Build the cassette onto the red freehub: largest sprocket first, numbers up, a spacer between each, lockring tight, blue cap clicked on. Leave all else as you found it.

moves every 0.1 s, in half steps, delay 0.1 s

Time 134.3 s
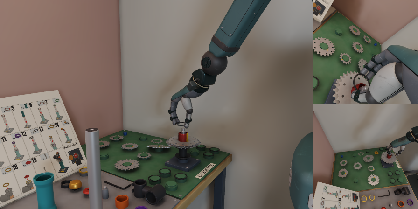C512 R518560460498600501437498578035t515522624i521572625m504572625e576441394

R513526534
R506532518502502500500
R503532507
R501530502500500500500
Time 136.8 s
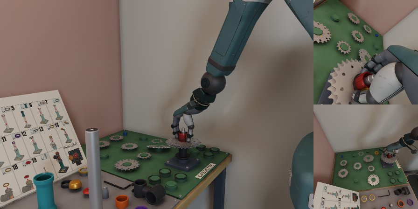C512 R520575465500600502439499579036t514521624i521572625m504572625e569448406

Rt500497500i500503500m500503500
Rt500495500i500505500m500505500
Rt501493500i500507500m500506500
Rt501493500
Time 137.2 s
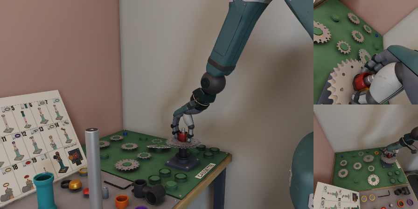C512 R520575465500600502439499579044t514518624i521577625m504577625e569448406

Rt501494500
Rt501495500
hold
Ri500499500
Rt500499501
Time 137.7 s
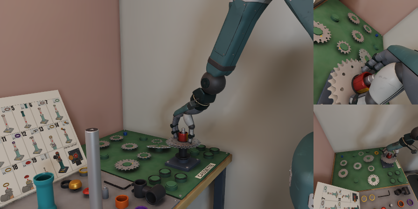C512 R520575465500600502439499579052t515512624i521580625m504579625e569448406

hold
Rt500500501
Rt500501500
Rt500506499i500497500m501498500
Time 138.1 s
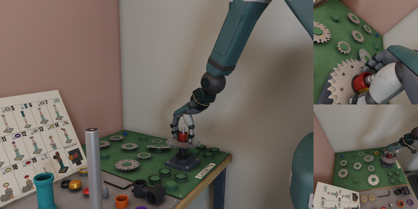C512 R520575465500600501439499579052t515512625i521579625m504579625e569448406

hold
R500488500t500497500i500505500m500507500
R500470500t500477499i500526496m500522498
R500444502t500459491i500541490m500541491
R496424507t501464490i500533491m500533492
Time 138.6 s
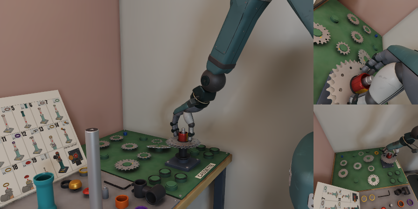C512 R520571465500600501439499579075t515502625i521593624m504592625e572445402

R477436536t499479491i500521492
R458464568501502502500t499491495i500508496m500509496
R444490590
R443498594501502502500t500498499
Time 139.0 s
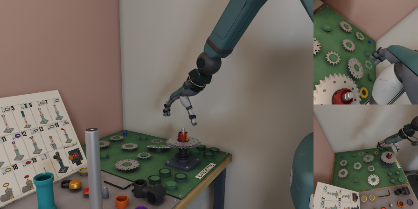C512 R514560474499600502440498580096t515473615i521621615m504620616e571447404

R443500594503502503500
R444504592503502503500
R451528579503502503500
R464556559505502505500
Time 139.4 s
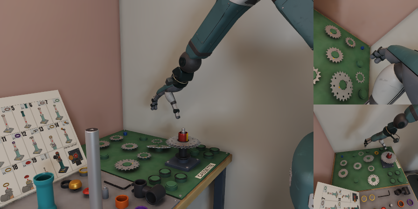C512 R502560494498600503441496580096t515472614i521622614m504622615e563457416

R482580533507502506500
R498592508
R505582495505500503500
R504560493
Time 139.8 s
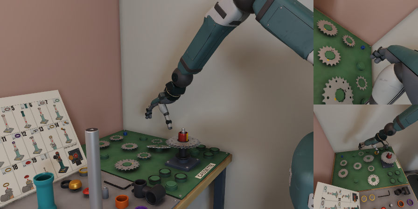C512 R499577500496600506442493581096t515472614i521622614m504622615e558467424

R503532495
hold
R500502500
hold
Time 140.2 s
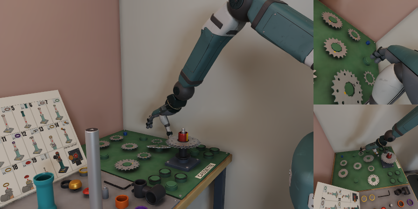C512 R499583499495600507442491581096t515472614i521622614m504622615e557469425

hold
hold
R501500504494510507500t500503501i500496503m500496503
R500502508487520511500t500511506i500488508m500488508
R502504511485524513500t500512507i500487508m500488508
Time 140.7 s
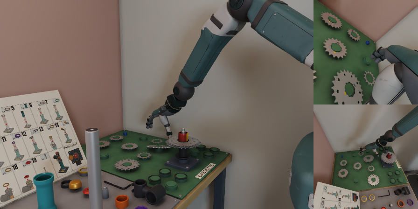C512 R499583499492600505446492584096t515473615i521620616m504620617e557470426

R502504511485522511500i500487508m500488507
R502504511485522511500t500505503i500487505m500488503
R502506509485524511500t500503502i500489503m500488502
R502504511485524511500t500508503m500495500
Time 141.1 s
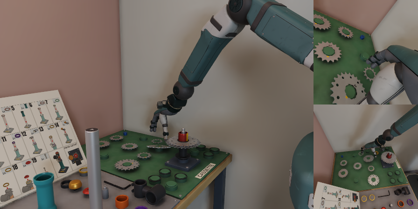C512 R499584501484599496462498592096t515484621i521603625m504604625e557471427

R502504511485524511500i500499500
R502504511487524511500t500510503i500495501m500498500
R500504508487522511500t500502501i500499500
R501502506492514506500t500506501i500498500m500498500
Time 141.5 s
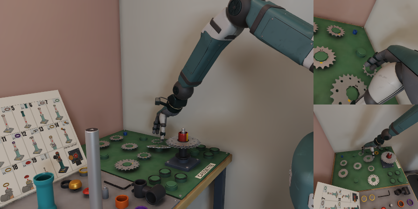C512 R498585503474596489478505598090t515493625i521596626m504599625e557473429

R501502502t501515502i500493501m500496500
R500506500t500502500i500499500m500498500
R500510500500500500500t500508501i500494501m500495500
R500512500t500494498i500505499m500501500
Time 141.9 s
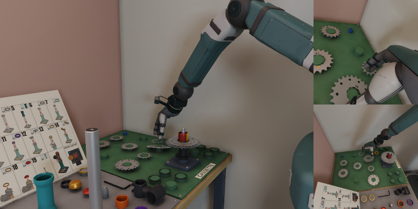C512 R498586503472595488482507598078t515501626i521593626m504596625e557474429

R500514500i500505499m500502500
R500514500
R500514500
R500512500t500499500
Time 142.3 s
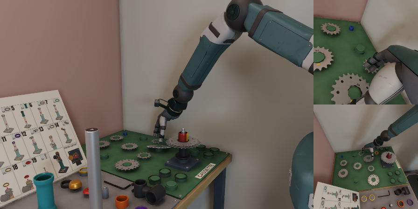C512 R498589503472595488483507598085t515497624i521597625m504597625e556476430

R500512500
R500514500
R500514500
R500514500
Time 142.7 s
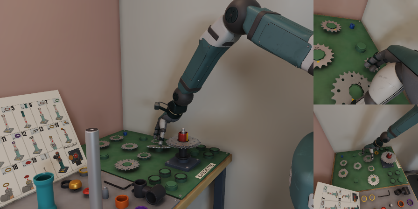C512 R498592503472595488482507598086t515496624i521597625m504597625e556478431

R500512498
R500508498
R501504496
R501500496
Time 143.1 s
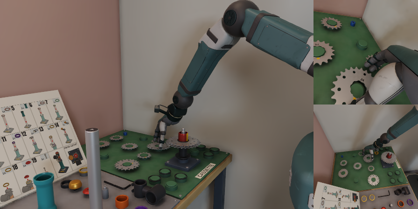C512 R498594503472595488482507598086t515496624i521597625m504597625e555479431

R501500494
hold
R499500496
hold
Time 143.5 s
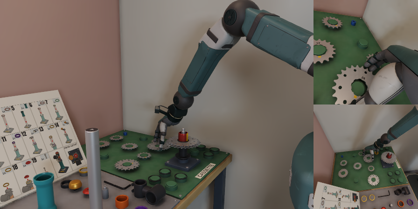C512 R499594502472595488482507598086t515496624i521597625m504597625e555478431

R501500496
R501500496
R499500496
R499500496500498500500
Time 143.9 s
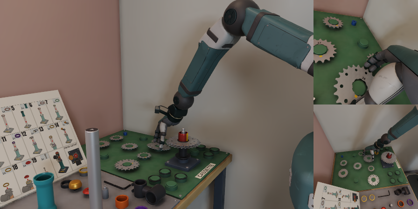C512 R498594501472595488482507598086t515496624i521597625m504597625e555478431

R501500496
R501500496
hold
hold
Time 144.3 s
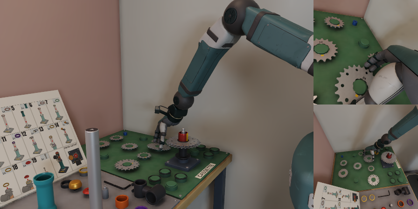C512 R498594501472595488482507598086t515496624i521597625m504598625e555477431

hold
R500500498
hold
R500498500m500499500
R500494502
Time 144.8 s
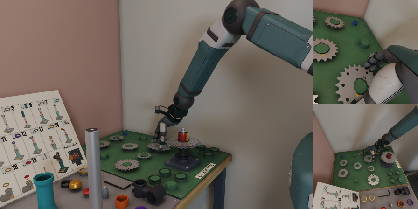C512 R498594500472595488482507598086t515496624i521597625m504598625e555477430

R499492504
R499492504
R500492502
R500492502
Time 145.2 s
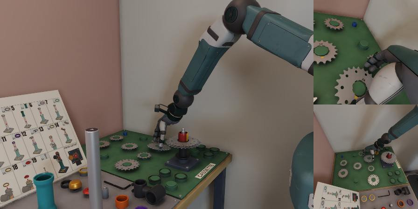C512 R498592501472595488482507598086t515496624i521597625m504597625e555476430

hold
R500498500500500500500
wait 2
R500488500
R500476498
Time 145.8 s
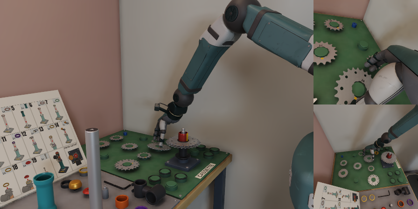C512 R498591501472595488482507598086t515496624i521597625m504597625e556476430

R501470496
R501472496
R500482498
hold
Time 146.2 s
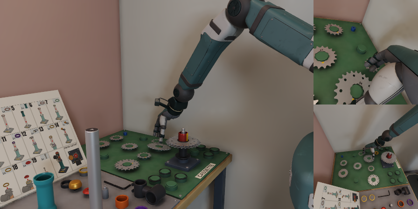C512 R498585501472595488482507598086t515496624i521597625m504597625e557472428

hold
hold
R506502512509492498500t500512500i500488500m500488500
R511504525520484494500
R514504530522480493500t500512500i500489500m500488500
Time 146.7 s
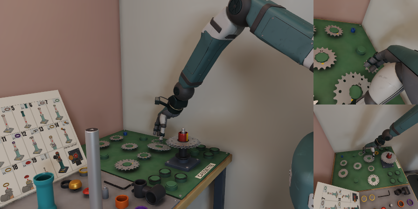C512 R499586502474596491478503597074t515502625i521591626m504591625e557473429

R514504530522482493500t500511500i500488500m500488500
R514504530525482491500t500511500i500489500m500489500
R514506530525482491500t500502500i500498500m500499500
R514506528525484491500t501513498i500493499m500496499
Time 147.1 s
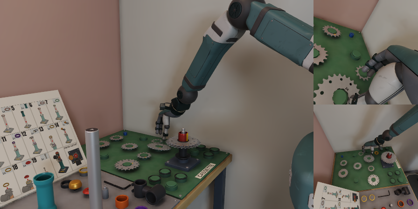C512 R502587509480598505464488593046t515516625i521577625m504577625e558475431

R512506527523484491500t500503500i500497500m500497500
R513506525523486491500t500503500i500497500m500496500
R511506523520488492500t500508499i500494499m500496500
R507510514512492494500t500499500i500501500m500499500
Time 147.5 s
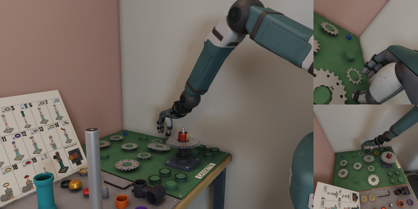C512 R505588516486597521452475584037t515521624i521573625m504574625e559478433

R503516505i500501500
R500518502
R500518500m500501500
R500518500500500500500
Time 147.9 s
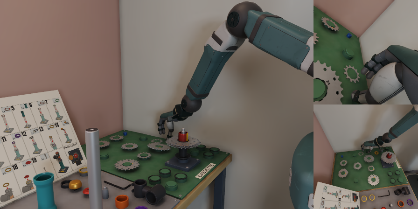C512 R506591517487597522451474583039t515520624i521574625m504573625e558480435

R500518500
R500516500
R499514498
R497508495
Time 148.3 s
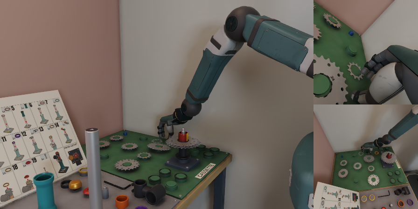C512 R506595517487597522451474583040t515519624i521574625m504574625e558483436

R497500495
R497498495
R497498495500498500500
R497498497
